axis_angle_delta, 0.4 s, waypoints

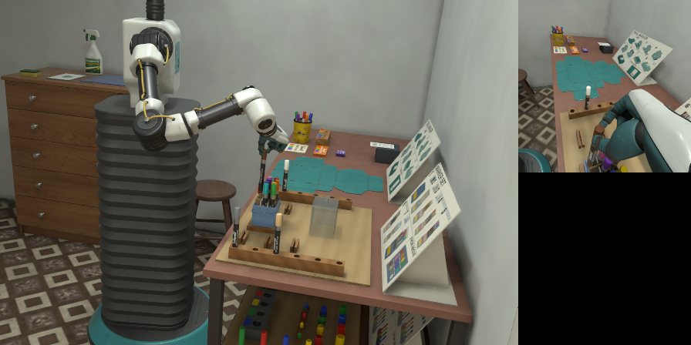R 412 -267 255, -23 41 -88, 74 66 11, 4, tips 17 33 124, 17 59 125, 7 45 62, -10 43 56, -22 42 51. Base. Camera 411 -1879 731, -1 95 -32, 100 3 7

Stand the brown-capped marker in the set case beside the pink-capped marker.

position: 0.4 -0.6 -0.8; gripper: 0.0; thumb: 0.2 1.8 -0.7; index: 0.2 -1.6 -0.7; middle: 0.0 0.0 0.1; ring: 0.0 0.0 0.0; little: 0.1 0.0 0.0
base: 0.0 0.0 0.0
